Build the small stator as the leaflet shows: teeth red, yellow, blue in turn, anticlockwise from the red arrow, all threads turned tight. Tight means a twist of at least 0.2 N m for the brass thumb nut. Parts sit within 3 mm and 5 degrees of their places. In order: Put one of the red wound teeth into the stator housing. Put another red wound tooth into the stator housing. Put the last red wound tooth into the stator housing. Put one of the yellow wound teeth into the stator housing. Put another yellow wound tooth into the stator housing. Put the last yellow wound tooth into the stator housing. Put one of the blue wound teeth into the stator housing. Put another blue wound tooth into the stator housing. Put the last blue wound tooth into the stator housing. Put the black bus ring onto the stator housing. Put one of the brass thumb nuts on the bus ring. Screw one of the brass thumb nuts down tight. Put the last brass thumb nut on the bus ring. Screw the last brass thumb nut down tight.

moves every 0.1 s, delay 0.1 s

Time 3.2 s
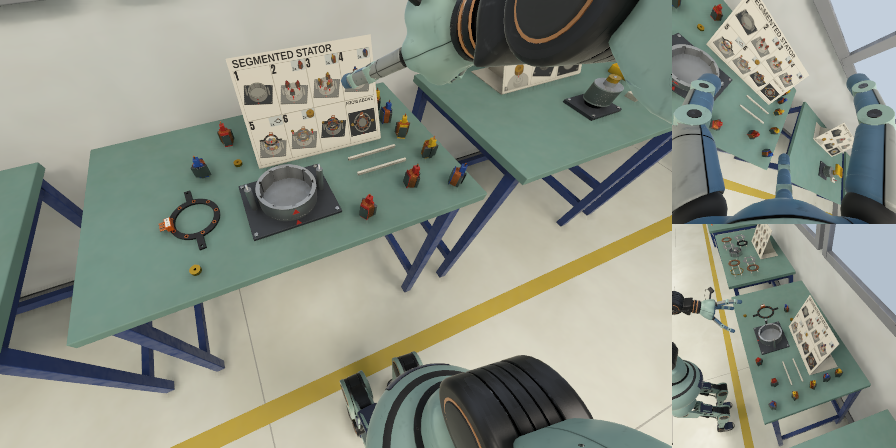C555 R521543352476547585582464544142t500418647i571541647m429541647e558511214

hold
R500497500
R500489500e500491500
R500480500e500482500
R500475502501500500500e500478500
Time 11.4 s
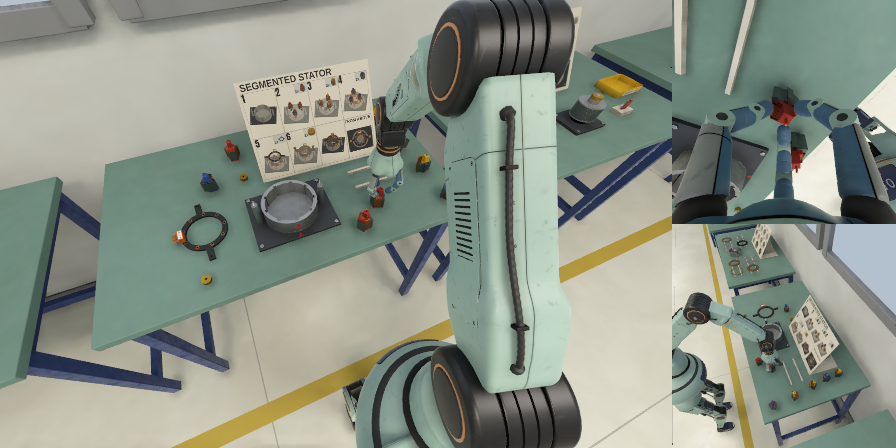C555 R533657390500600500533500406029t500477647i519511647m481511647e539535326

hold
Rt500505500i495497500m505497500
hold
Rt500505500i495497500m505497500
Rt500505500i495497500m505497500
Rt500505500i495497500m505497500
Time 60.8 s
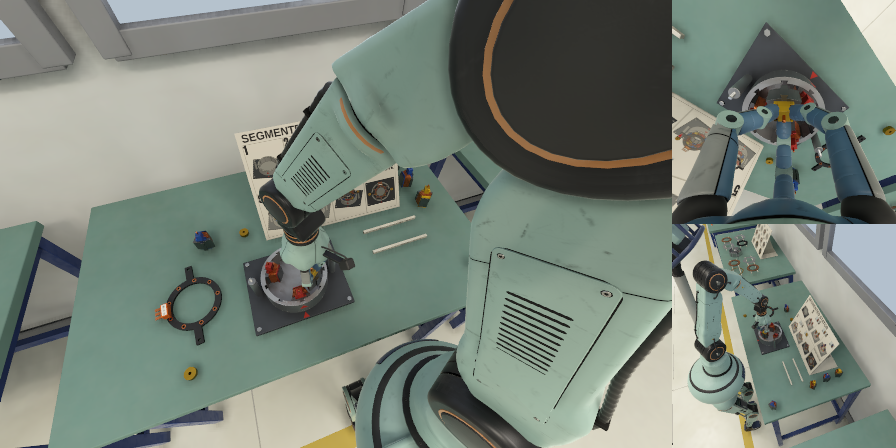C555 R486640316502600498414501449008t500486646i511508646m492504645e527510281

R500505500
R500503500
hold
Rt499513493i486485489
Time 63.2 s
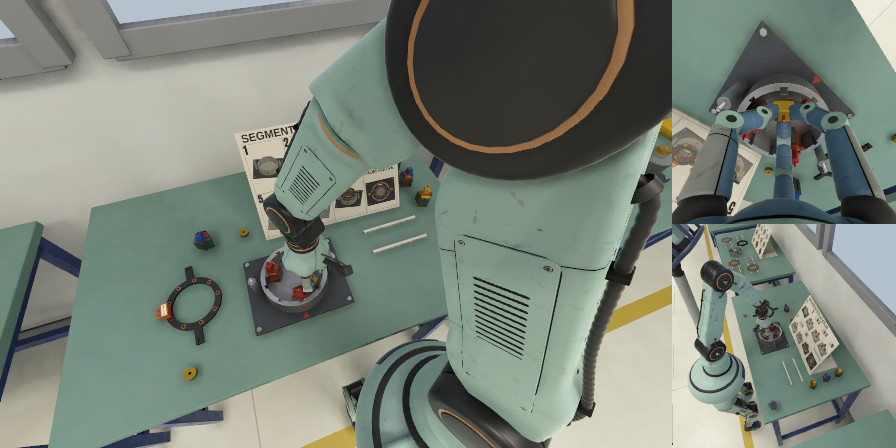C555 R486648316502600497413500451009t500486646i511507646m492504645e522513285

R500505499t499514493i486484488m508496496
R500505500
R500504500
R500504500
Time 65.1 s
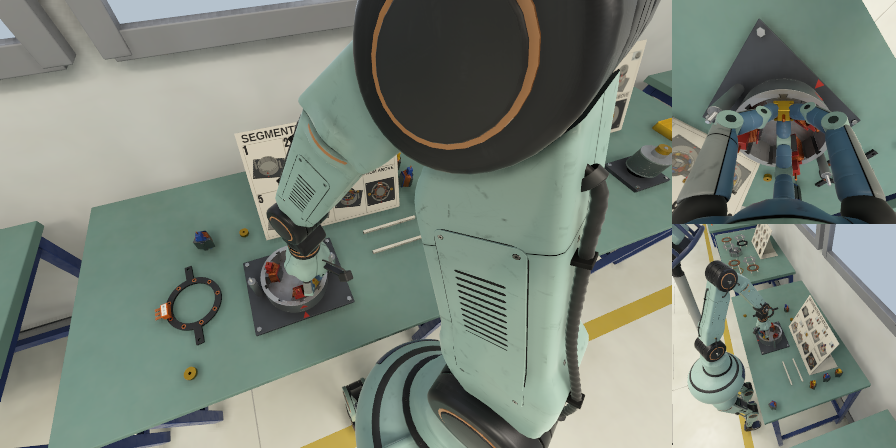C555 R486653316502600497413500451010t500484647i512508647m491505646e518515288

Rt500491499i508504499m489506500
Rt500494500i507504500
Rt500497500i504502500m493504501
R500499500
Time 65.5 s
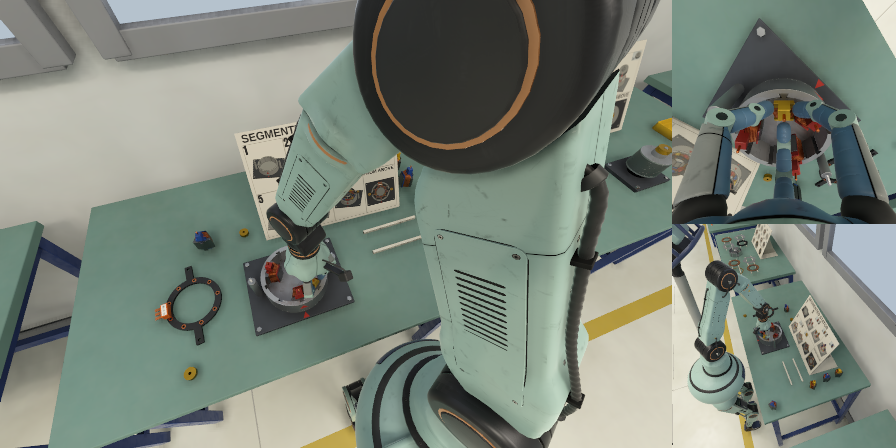C555 R486653316502600497413500451027t500477646i519511646m483509646e518515288

R500494500
R500487500
R501476500
R503470502
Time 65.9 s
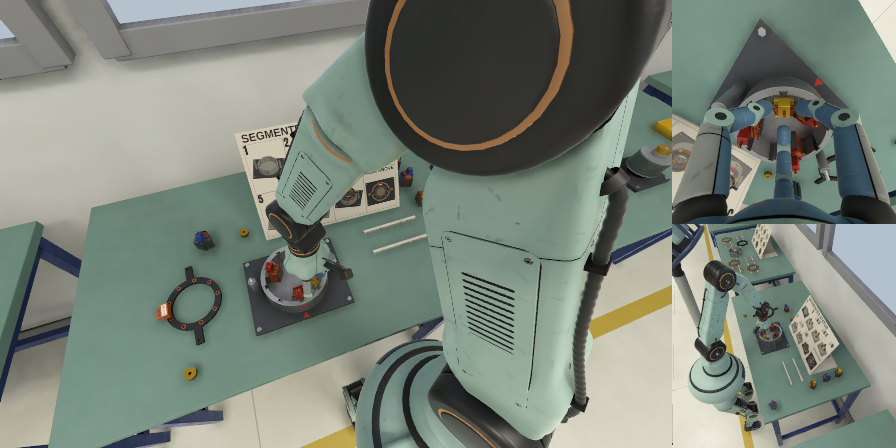C555 R486650316502600498413500451030t500476646i520512646m480511647e520513287

R511477507
R522489514500499500500
R536496524500497501500
R547499532500496502500
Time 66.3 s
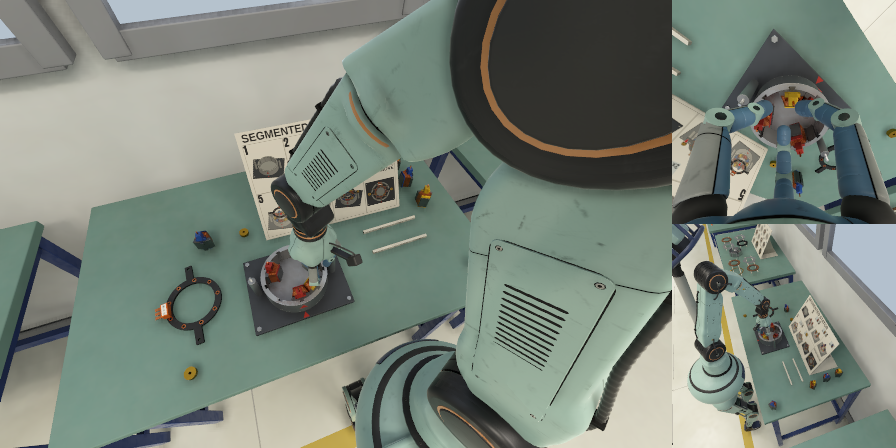C555 R491641319501600498413500450030t500477646i520512646m480511647e528509282

R553500537501496502500
R554500539502496502500
R554500540501496502500
R553500542501496502500
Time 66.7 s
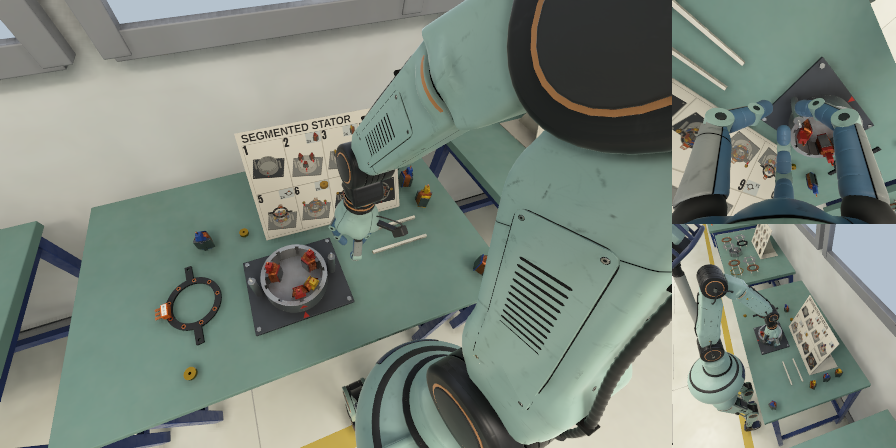C555 R513640334497600498417496445030t500477646i520512646m480511647e536509285

R553500544502496501500
R551500545502496501500
R549500547501496501500
R547501550501496502500
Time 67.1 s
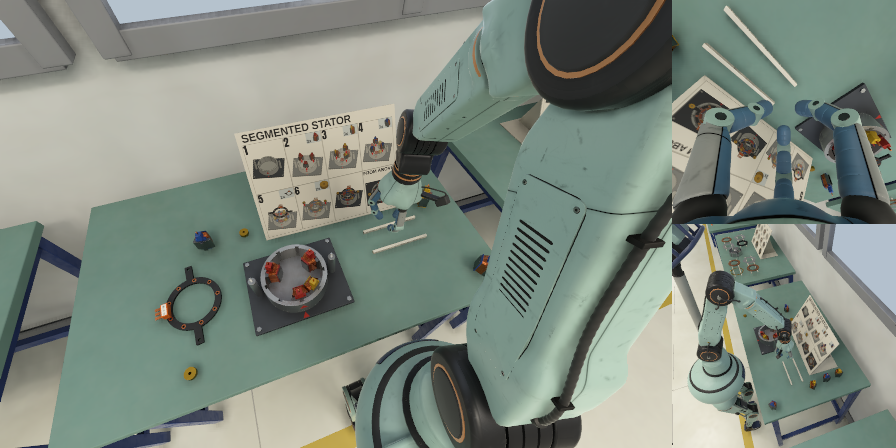C555 R535640353493600499420493440030t500477646i520512646m480511647e543512295

R544501552502496502500
R541500554502496502500
R535500557502497502500
R530500561502497502500
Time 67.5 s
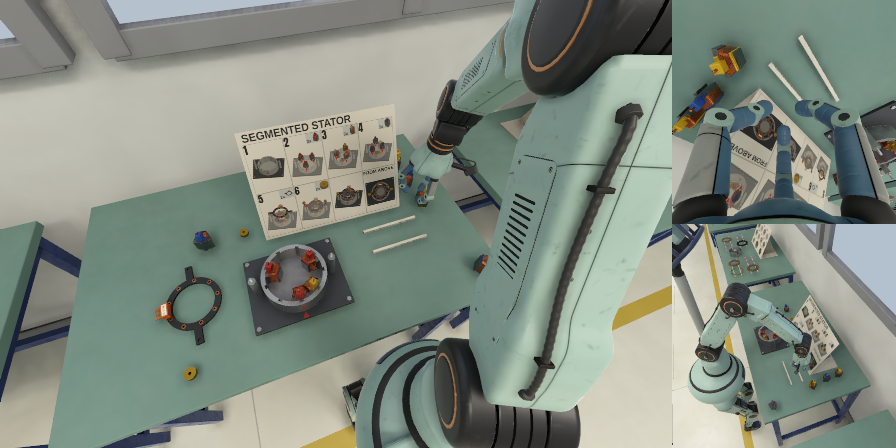C555 R554640375488599499425491435030t500477646i520512646m480511647e552521310

R520501565502496502500
R509501566502496502500
R495502565502496502500
R483505563502496502500
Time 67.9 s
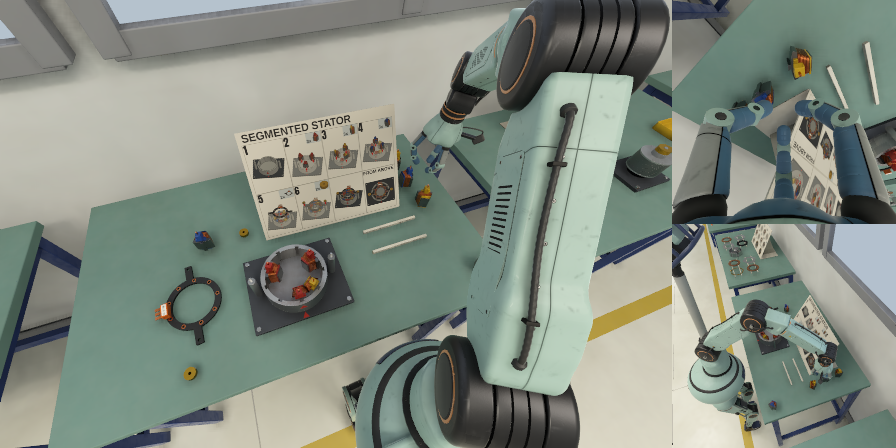C555 R564640406484599500429489430030t500477646i520512646m480511647e558542331

R474513555502497502500
R471520544502498502500
R477518528
R487512513501499501500
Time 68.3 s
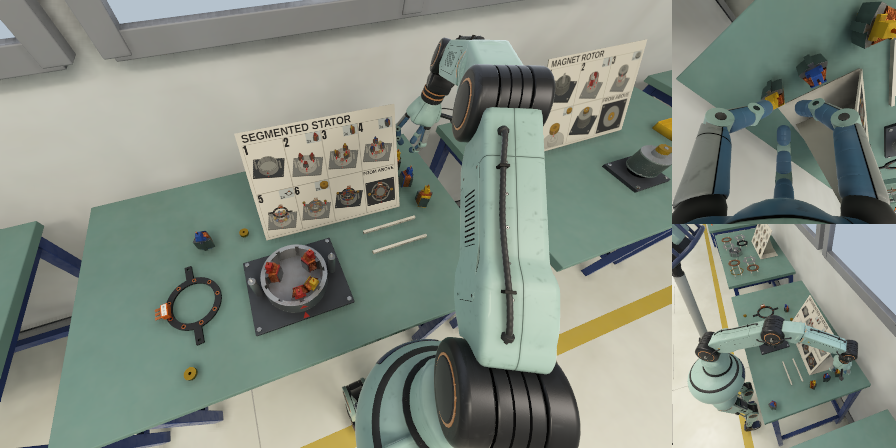C555 R555645426482598500433488427030t500477646i520512646m480511647e556561342

R494506505
hold
hold
hold
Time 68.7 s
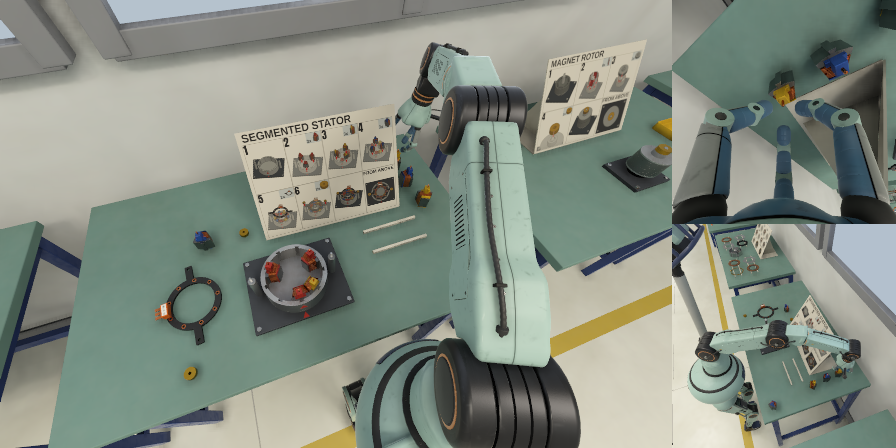C555 R551648430481598501434488426030t500477646i520512646m480511647e555567345

hold
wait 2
R500503500
R500506499500501500500
R500510499
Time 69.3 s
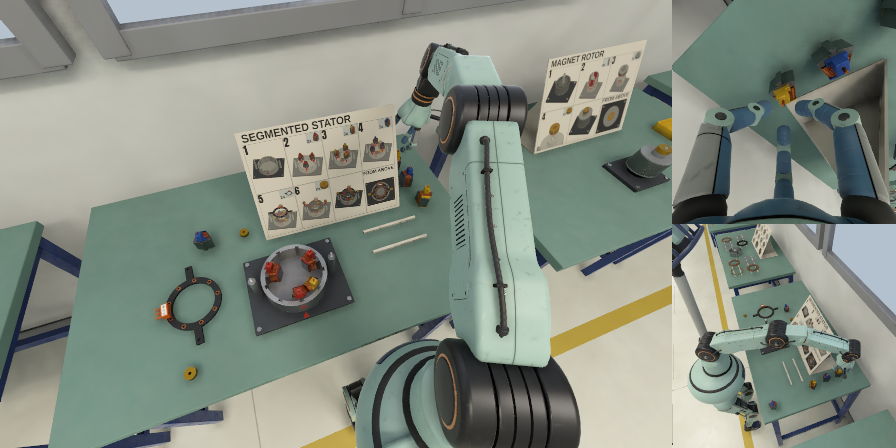C555 R551649430481598501434488426030t500477646i520512646m480511647e555567345

R500513500
R500515500
R500514500
R500511499
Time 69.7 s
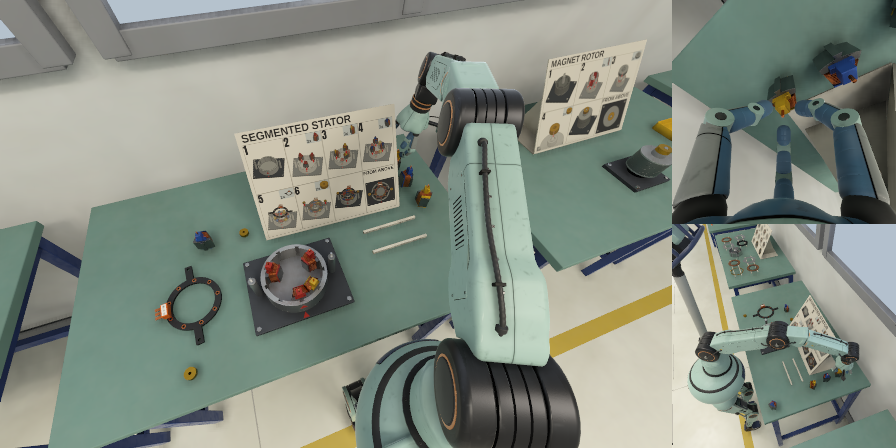C555 R551655430481598501433488427030t500477646i520512646m480511647e555569346

R500507500
R500503500
hold
hold
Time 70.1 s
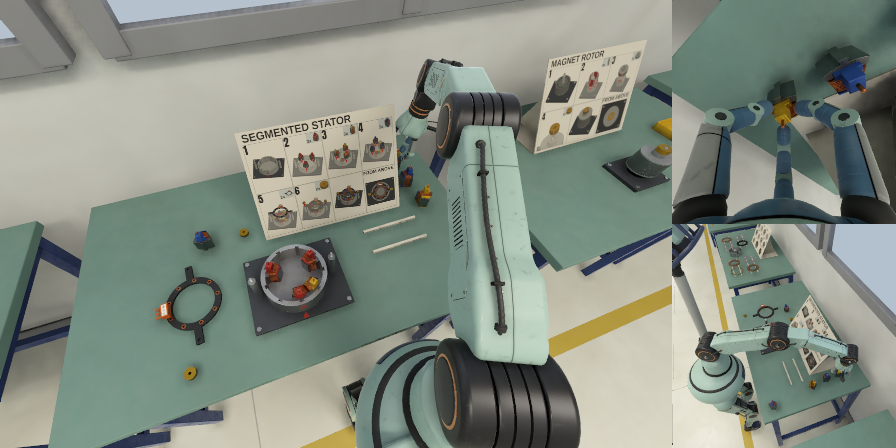C555 R551658429481598501433488427030t500477646i520512646m480511647e555570346

Rt500505500i496498500m504498500
hold
Rt500505500i496498500m505498500
Rt500505500i496498500m505498500
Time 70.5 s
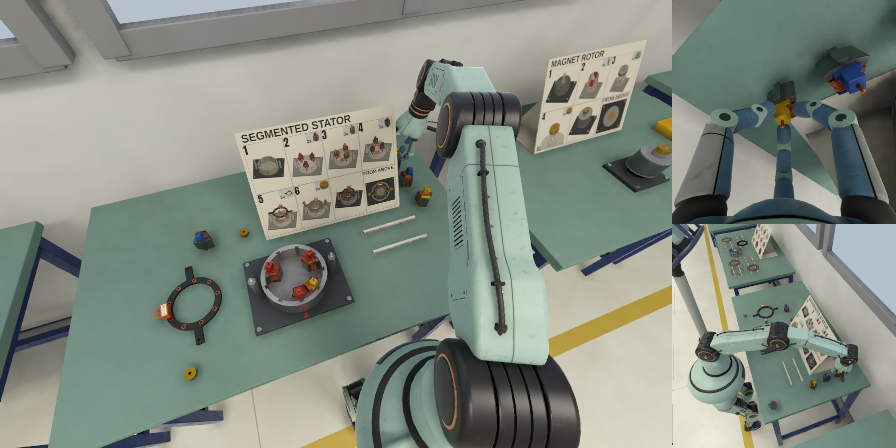C555 R551658429481598501433488427023t500481646i517510646m483510647e555570346

Rt500505500i496498500m505497500
Rt500505500i496497500m505497500
Rt500499500i496497500m500499499
R500500500i496497500
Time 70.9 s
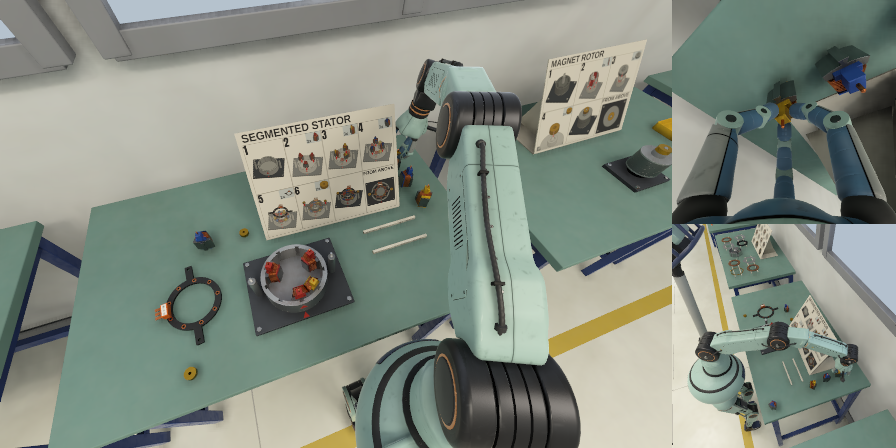C555 R551657429481598501433488427015t500484647i513508647m486509648e555570346

Ri496498500
Ri496498500
Rt500501499i499500499m501499499
Rt500505498i495497497m506496497
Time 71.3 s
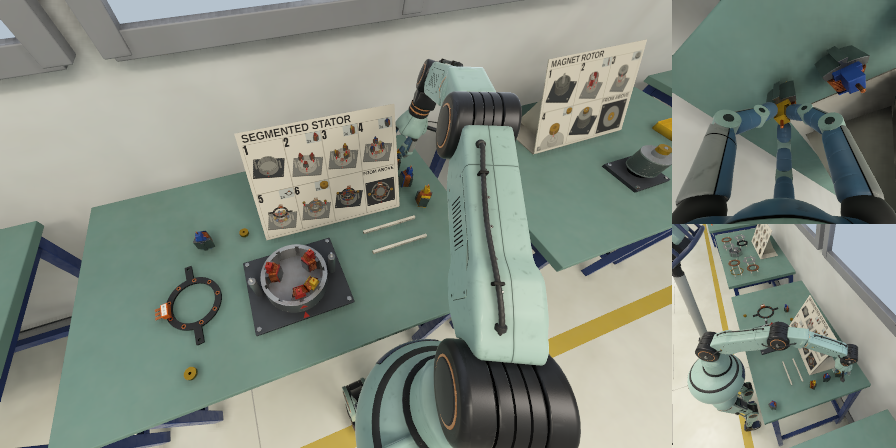C555 R551657429481598501433488427015t500483647i510505647m485509647e555570346

Rt500507497i493496495m509495496
Ri492496496m509495496
R500499500t500507497i491495495m510494495
R500494500t500508496i490494494m510493494
R500486500t500509496
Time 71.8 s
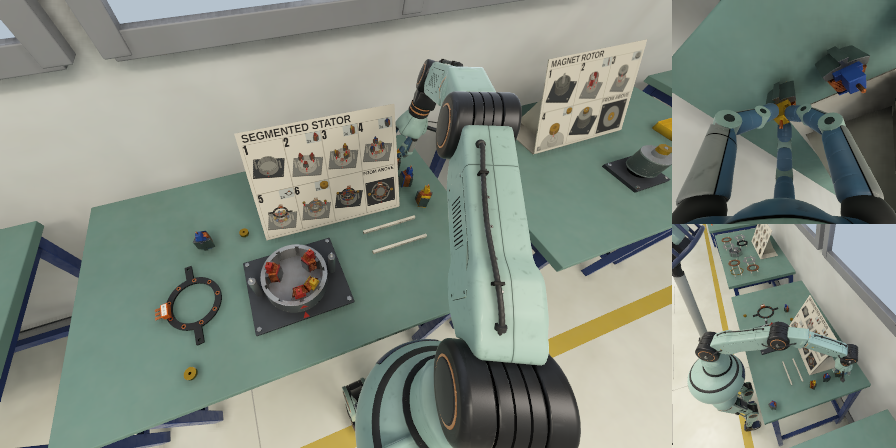C555 R551658429481598501433488427011t500484646i508505646m487508646e555570346

R501470499500501500500t500510496m510491494
R503457497500502500500t500504498i497499498m505496497
R510449490499507499500t500501500i499500500m502499500
R518448480497514499500t500502499i497499499m504498498
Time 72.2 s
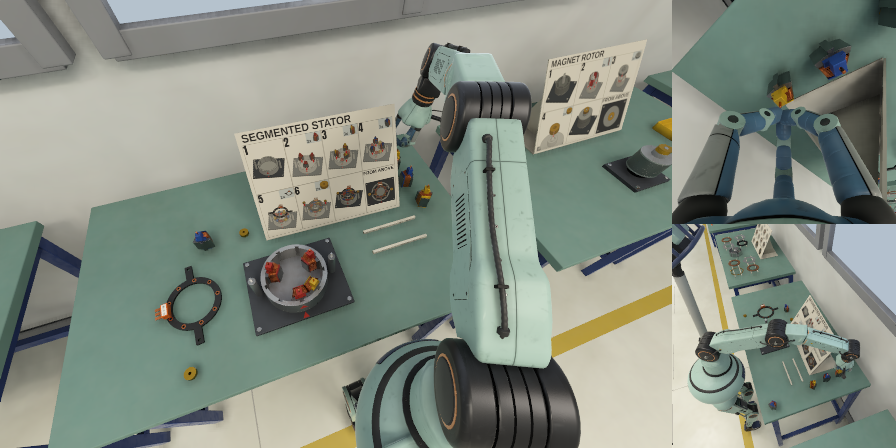C555 R552645429481598502432488428000t500490644i502500642m493504643e555563344

R516463474497516499500t500499503i503502505m499501504
R508485483498510499500t500500502i502502504m499500503
R502497494t500502502i500501503m501499502
Rt500505500m504497500
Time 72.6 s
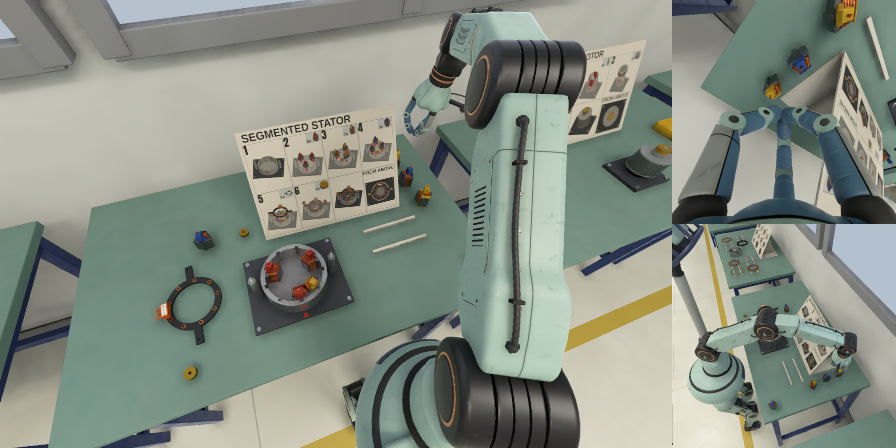C555 R558630421483599503419488442003t500488646i505502646m490506647e556548336

Rt500505500m505497500
Rt500506499m506497499
R499500501500499500500t500502499m501500499
R497502504500497499500t500496499i503501499m497502498
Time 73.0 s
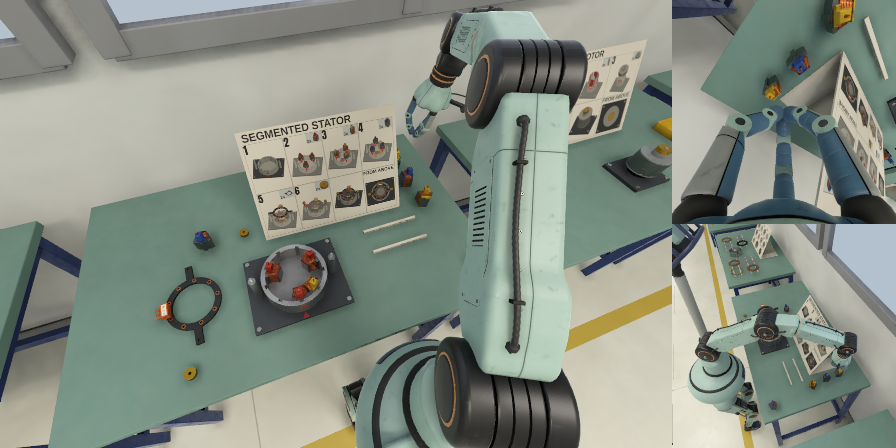C555 R558630421483599502419487442000t500491648i506504648m492504648e556548335

R494506509500493499500t500489499i510505499m491505498
R488514517499487498500t500486499i514508499m489507499
R484522522499484497500t500489500i512507500m490506500
R486529518499487497500
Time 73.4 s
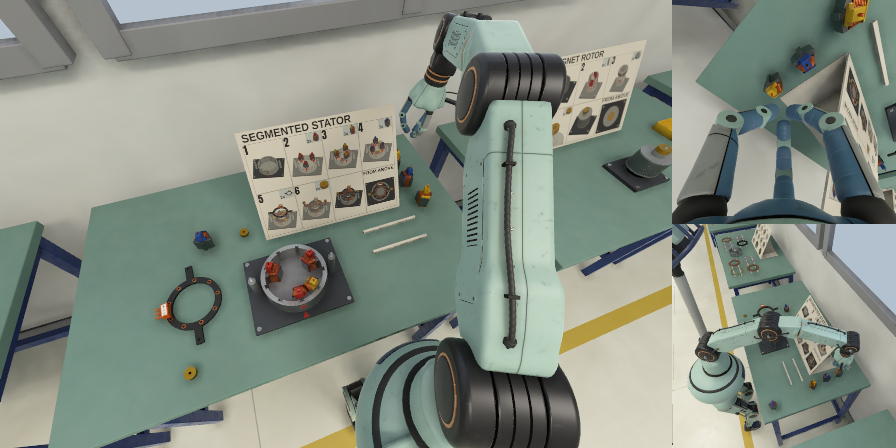C555 R555633425485599500426489434016t500483647i512507646m486508646e555555340

R491531512500491498500
R496528505
R500521501500499500500
R500513500
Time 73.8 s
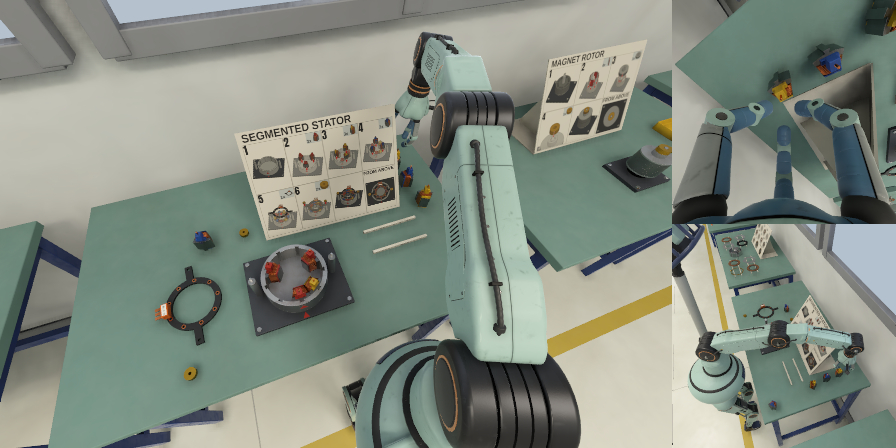C555 R551645430488599497436490424030t500477647i520511647m480511646e552570346

R500507501
hold
hold
hold
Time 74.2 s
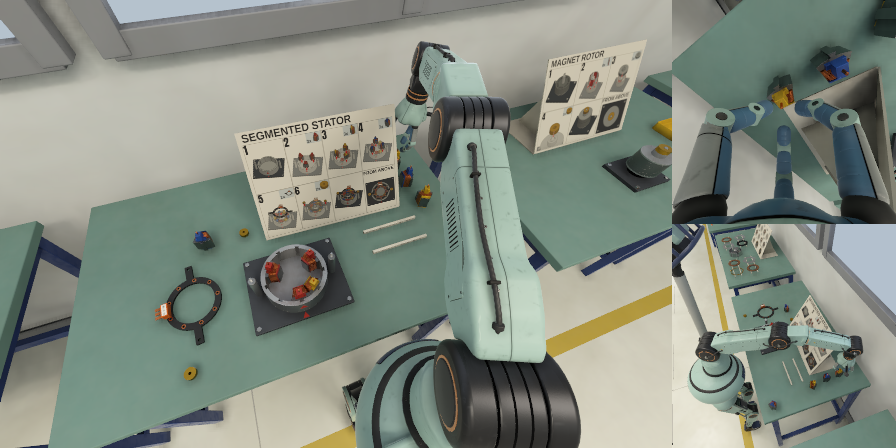C555 R551649430488599496436490424030t500477647i520511647m480511646e552572347

hold
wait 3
R500503500
R500506500
R500510500
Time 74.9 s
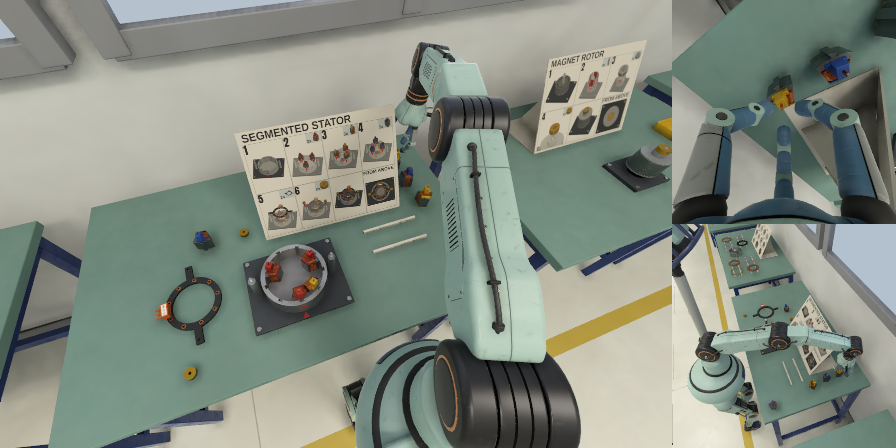C555 R551650430488599496436490424030t500477647i520511647m480511646e552572347

R500513500
R499514500501499500500
R499513500
R500510500500500500500
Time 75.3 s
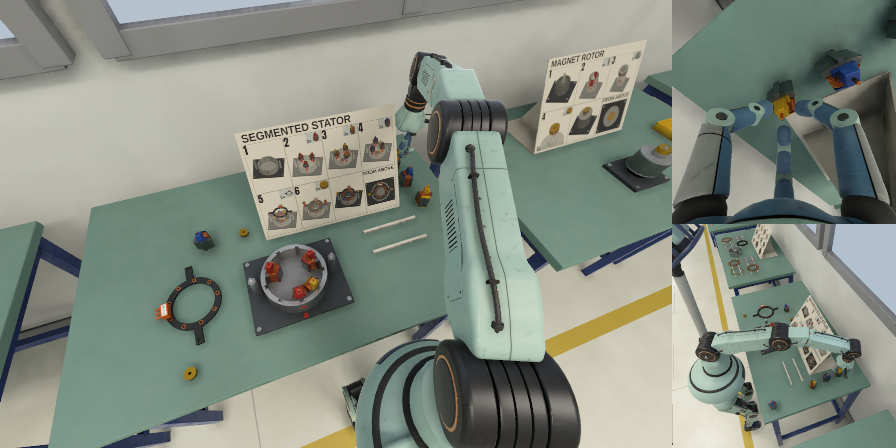C555 R551656430488599497437490423030t500477647i520511647m480511646e552574347

R500507500
hold
hold
hold
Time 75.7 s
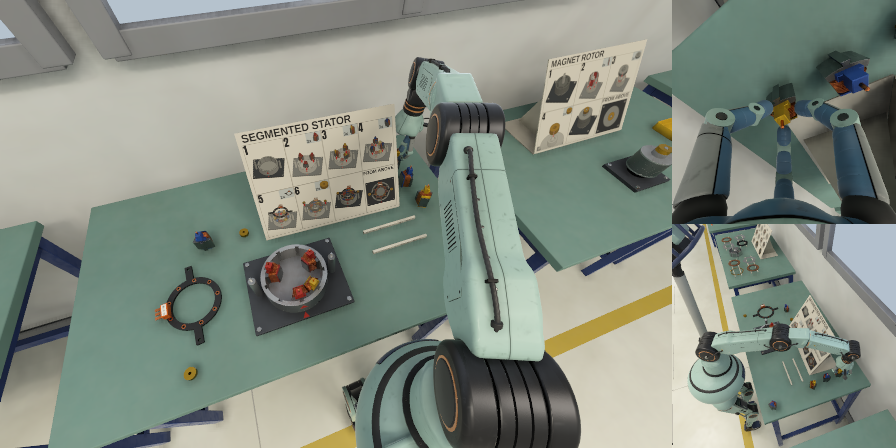C555 R551658430488599497437490423030t500477647i520511647m480511646e552575348

R500496500
R500492500
R500485500
R501480500
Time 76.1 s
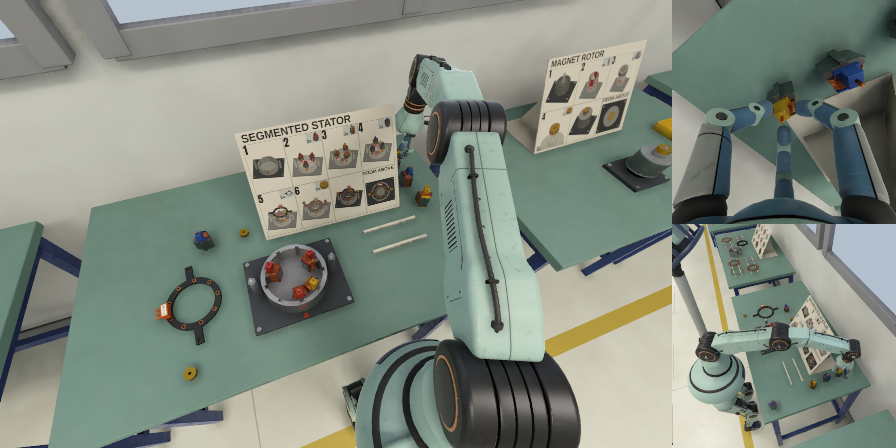C555 R551656430488599497437490423030t500477647i520511647m480511646e552574347

R501482500
R500489500
R500495500
hold
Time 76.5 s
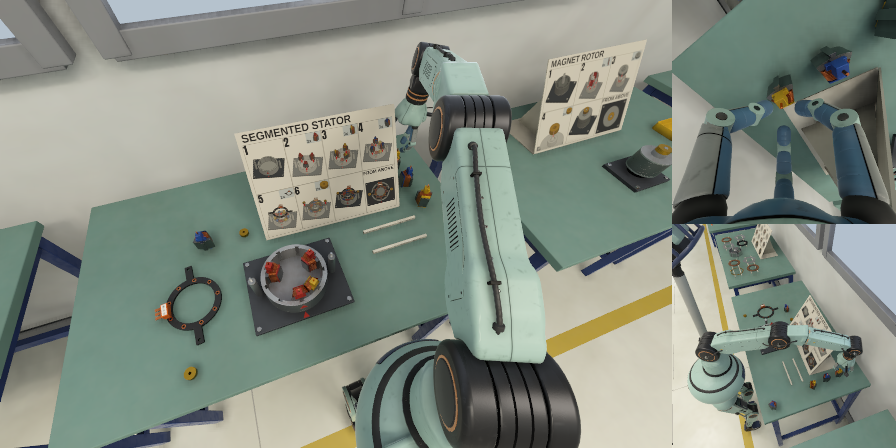C555 R551649430488599497437490423030t500477647i520511647m480511646e552572347

R500500500
hold
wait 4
R500499500
hold
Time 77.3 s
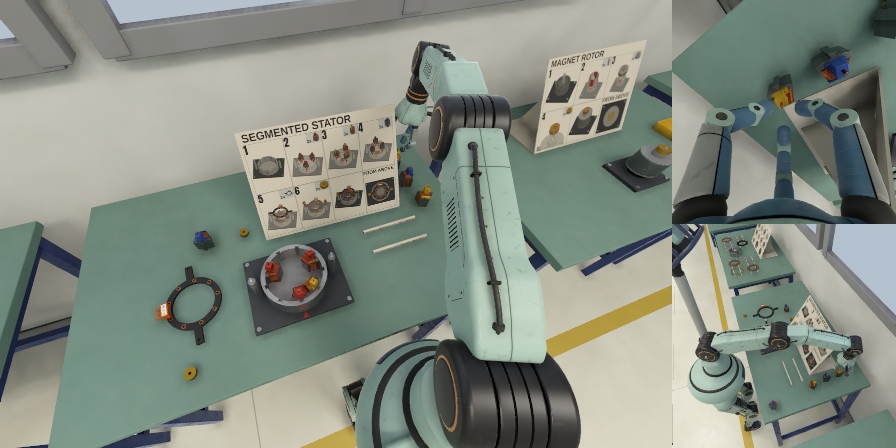C555 R551649430488599497437490423030t500477647i520511647m480511646e552572347

R500501500
hold
hold
hold
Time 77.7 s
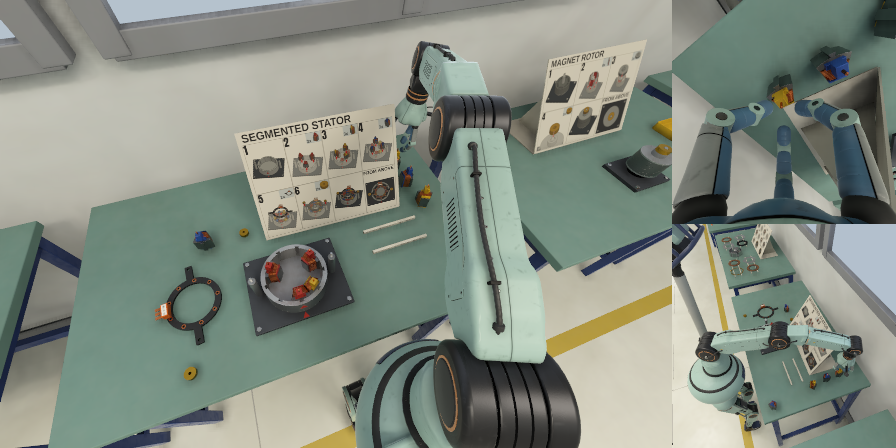C555 R551649430488599497437490423030t500477647i520511647m480511646e552572347

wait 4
R500503500
R500506500
R500510500
R500513500
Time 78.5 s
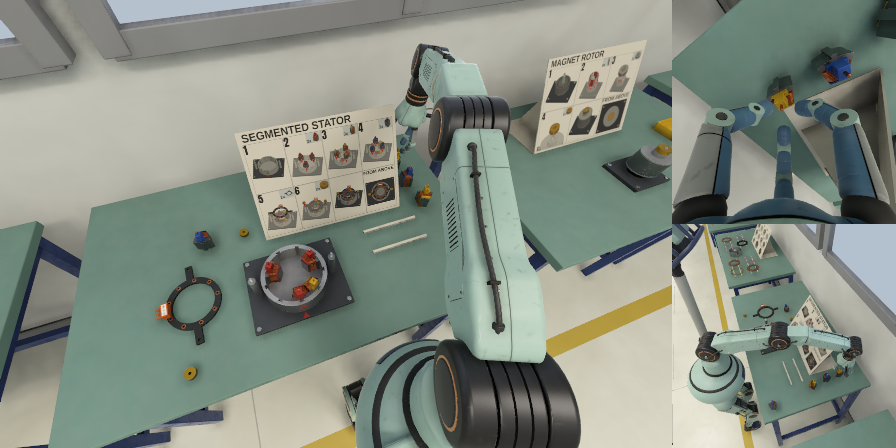C555 R551651430488599497437490423030t500477647i520511647m480511646e552572347

R500515500
R500514500
R500510500
R500506500
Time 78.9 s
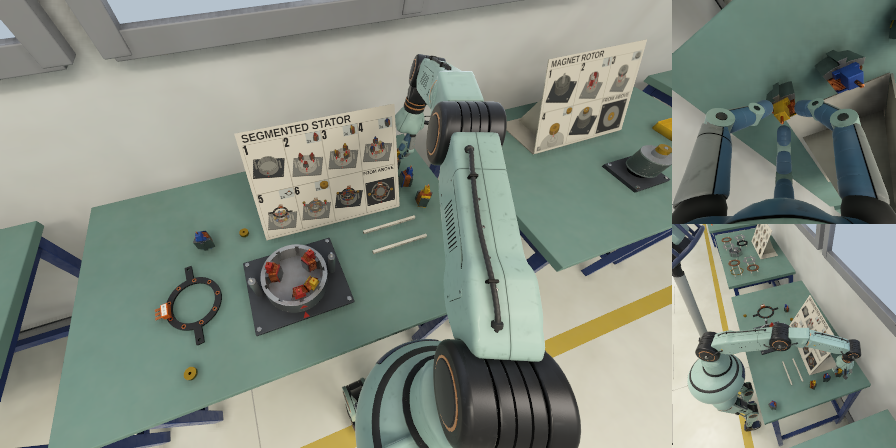C555 R551657430488599497437490423030t500477647i520511647m480511646e552575347

R500503500
hold
hold
Rt500505500i495497500m504498500
hold
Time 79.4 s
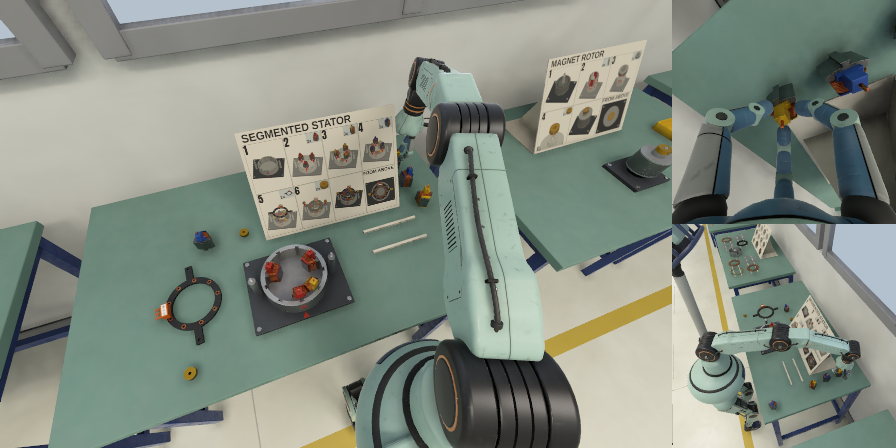C555 R551658430488599497437490423030t500477647i520511647m480511646e552575348

Rt500505500m504498500
Rt500505500i495497500m504498500
Rt500505500i495497500m504498500
Rt500505500i495497500m504498500
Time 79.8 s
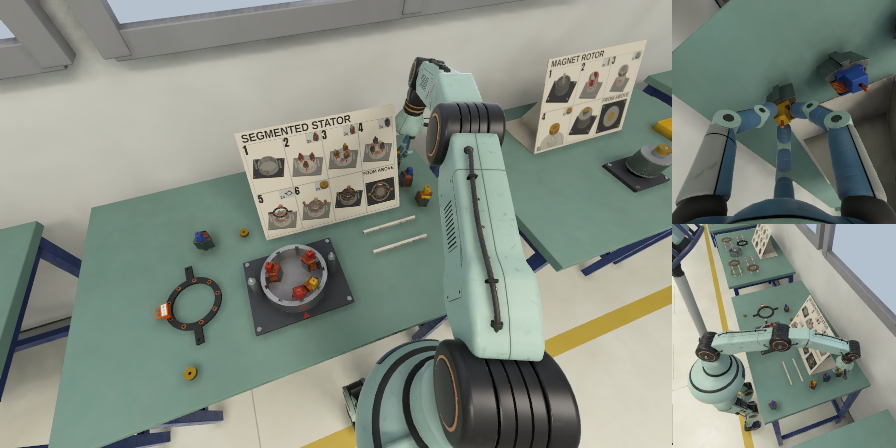C555 R551658430488599497437490423017t500484647i513508647m485509647e552575348

Rt500500499i495497500m500499500
Rt500499499i495497499
Rt500503499i498499499m502498499
Rt500509497i494496496m508495496
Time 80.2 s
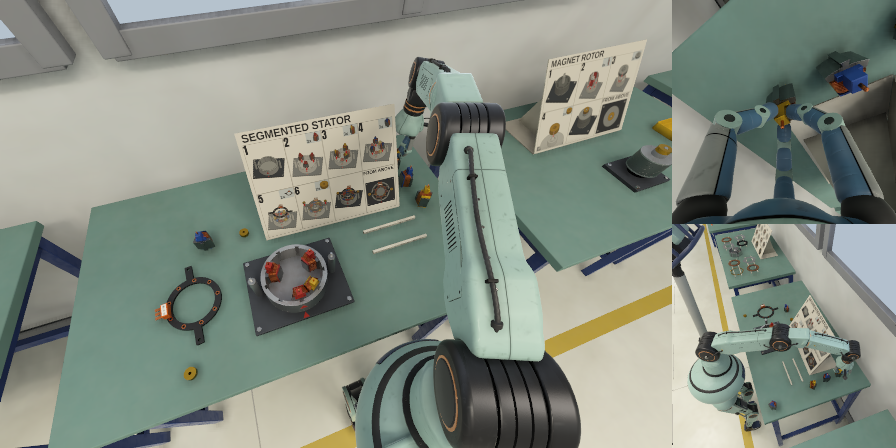C555 R551658430488599497437490423014t500483647i509505647m485509647e552575348

Rt500513495i490494493m514493493
Ri489494493m513492493
hold
R500497500m511491493
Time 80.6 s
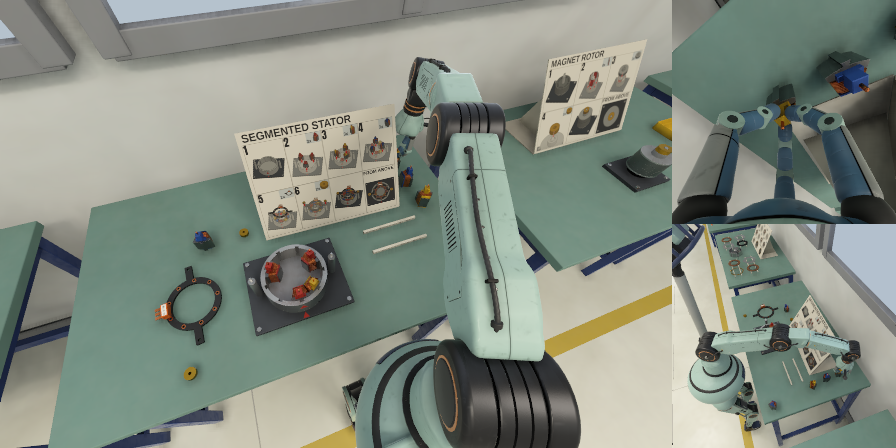C555 R551658430488599497437490423010t500486647i508505646m487509646e552575347

R500494500i489494493m512490493
R500492500i489493493
R500492500t500511495
R500494500t500512494i488493492m514489491
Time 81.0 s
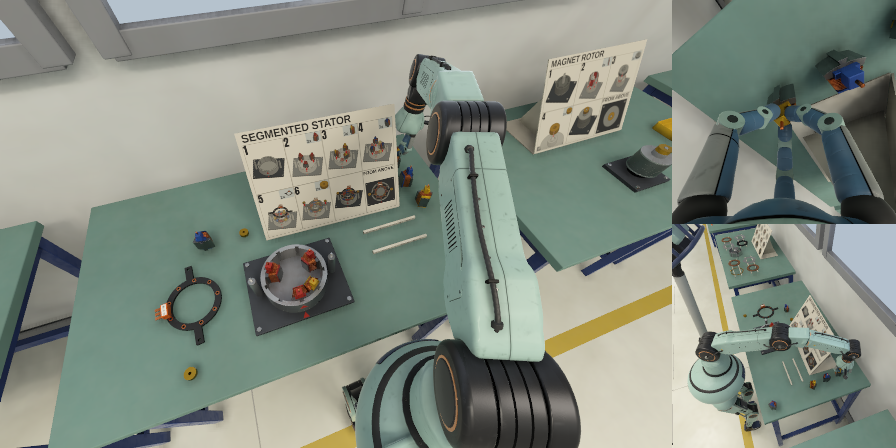C555 R551655430488599497437490423010t500486647i508505646m487509646e552574347

Rt500513493i486492491m515488490
hold
hold
Rm515487490
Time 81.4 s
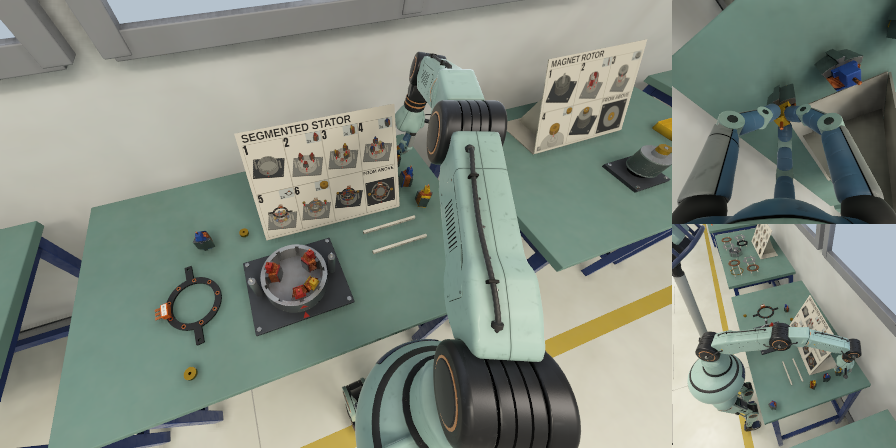C555 R551655430488599497437490423009t500486646i508505646m487509646e552574347

hold
hold
R500494500
R501486499500501500500
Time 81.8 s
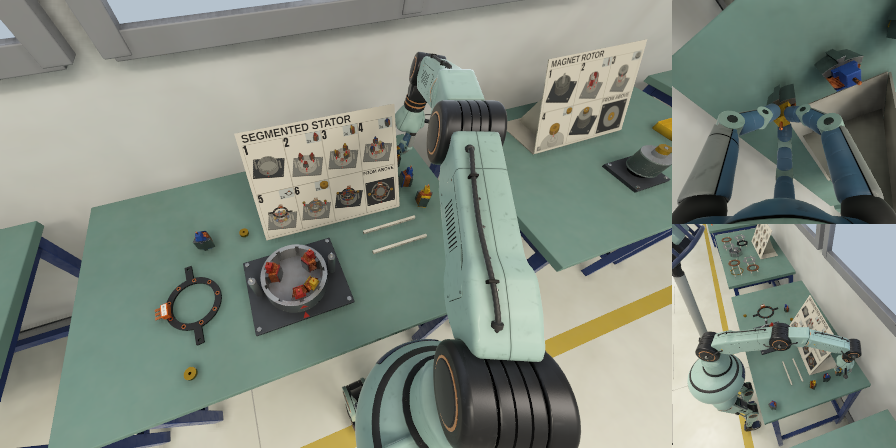C555 R551654430488599497437490423009t500486646i507504645m487508646e552574347

R502471497500504500500
R505457493499508499500
R513448484497520499500
R520449474496533498500i488493492
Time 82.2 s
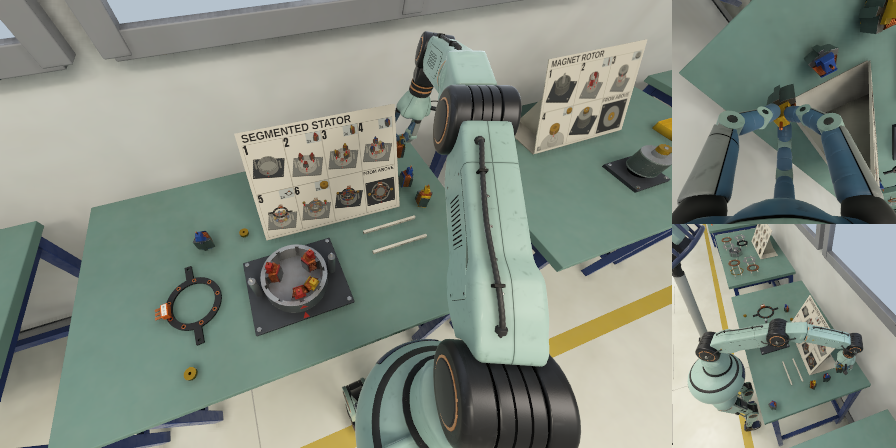C555 R553641428489599497429490430009t500486646i507504645m487508646e553567345

R522460464496543497500
R518476456495548497500
R511488452495551497500
R503495451495552497500
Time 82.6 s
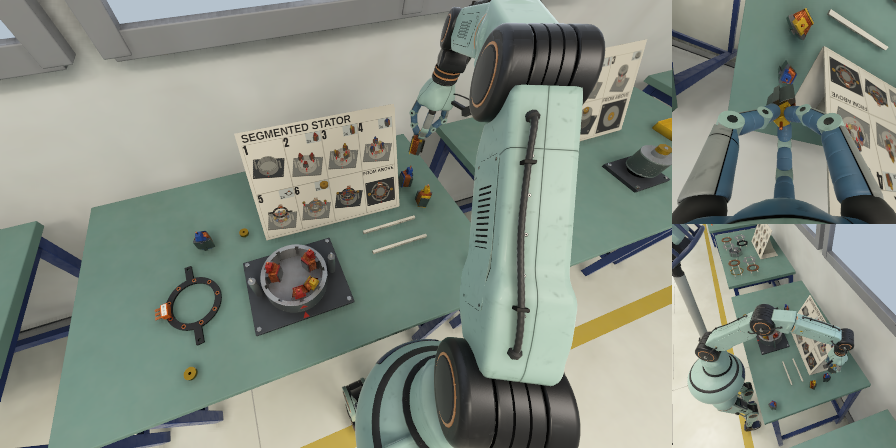C555 R561626412491600498401491490009t500486646i507504645m487508646e555543332

R494499452496552497500m515486489
R486499453496551496500
R480499455496551497500
R475499457497551497500
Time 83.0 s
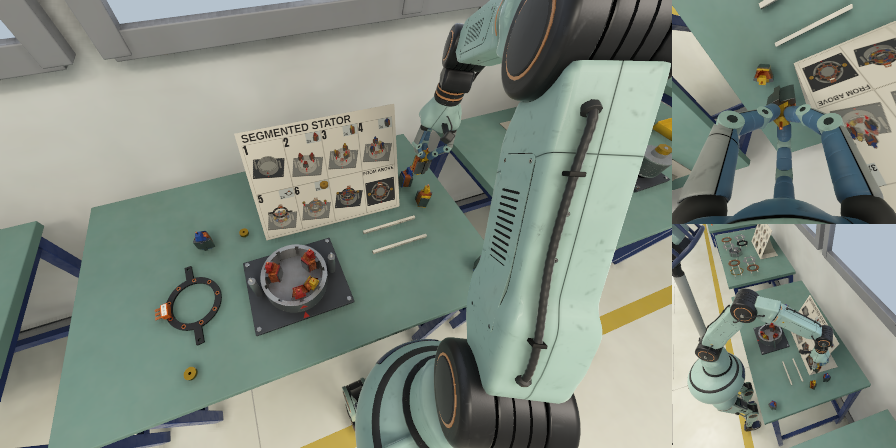C555 R558626391495600498423497563009t500486646i507504645m487508646e552526316

R471500459498552497500
R468499462498552497500
R466499464498552498500
R464499465499551498500
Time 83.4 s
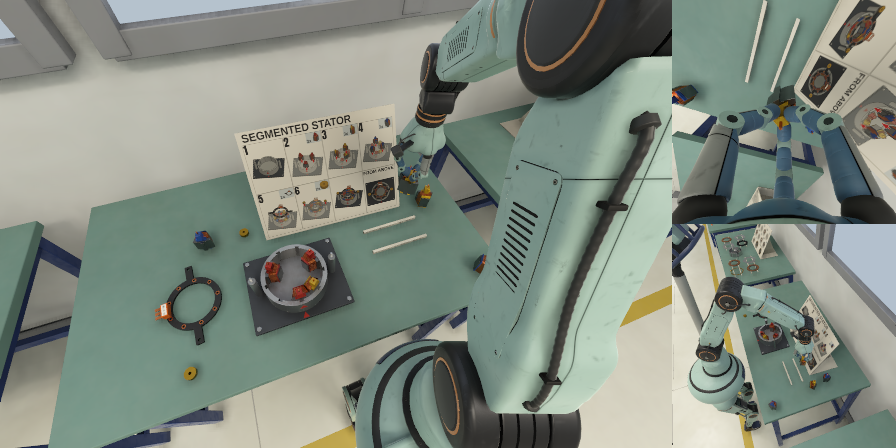C555 R545626373498600498490502600009t500486646i507504645m487508646e546516303

R463499466499547498500
R462499467499539498500t499514493i489494493
R461499469500523498500
R461499471500508498500
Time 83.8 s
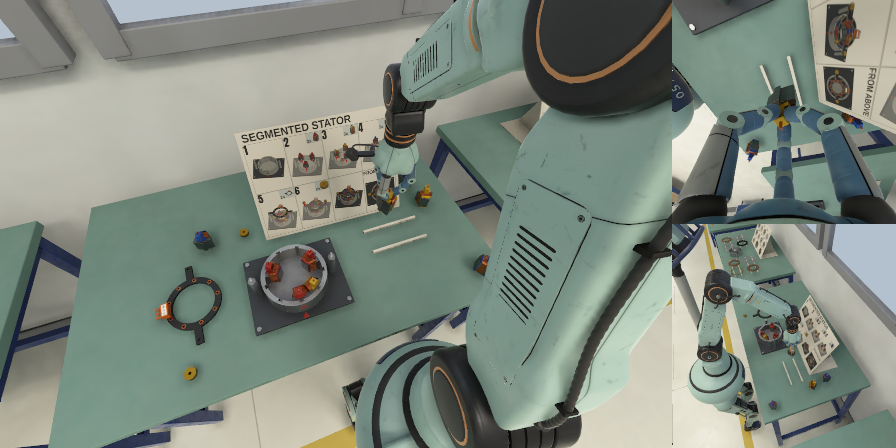C555 R526626357502600498552500585009t500486646i507504645m487508646e540510289

R460499471
R459499472500500499500
R459499473500499499500
R459499474499499499500
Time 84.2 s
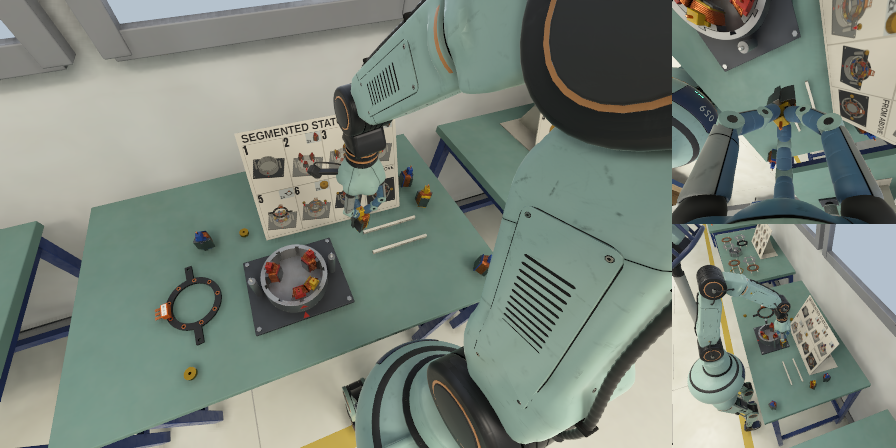C555 R511626346504600499554499584009t500486646i507504645m487508646e537509284

R458499474499500499500
R457500475500500499500
R456500475500500499500t499514493i490494494
R456499475499500498500
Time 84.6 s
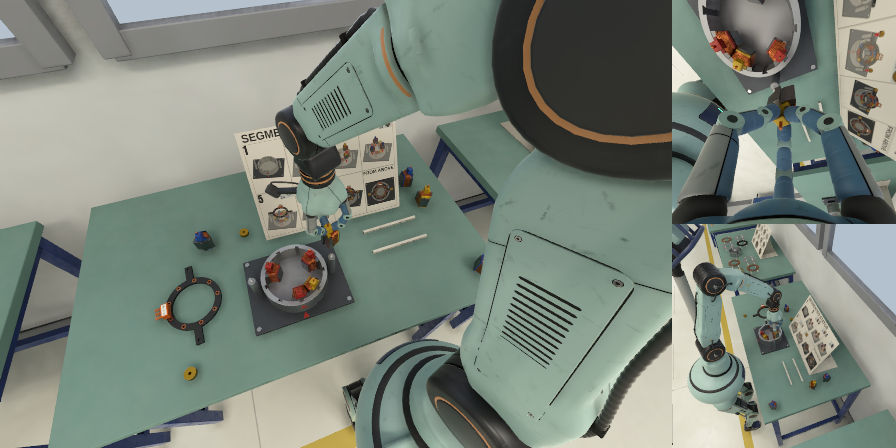C555 R490626333508600499553497585009t500486646i507504645m487508646e530509281

R456499476
R456499477500500499500
R457499477500500499500
R459500479499500499500
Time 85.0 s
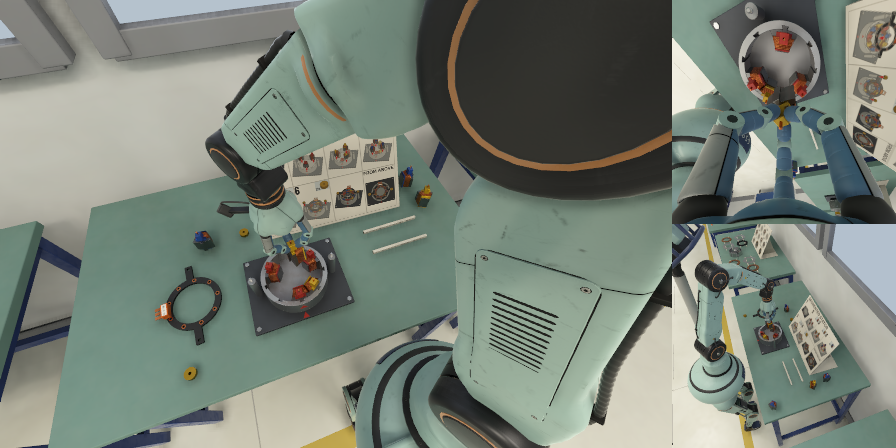C555 R473626323511599499553495584009t500486646i507504645m487508646e524511281

R468500484499500499500
R478502489
R489509495
R496517498
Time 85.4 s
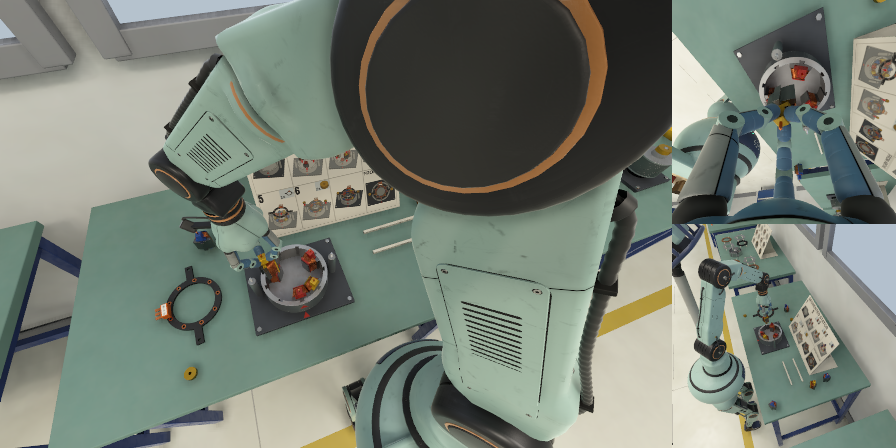C555 R461627317512599499553494585009t500486646i507504645m487508646e516513282

R499524500t499514493i491494495m515486489
R500526500
R500520500
R500511500
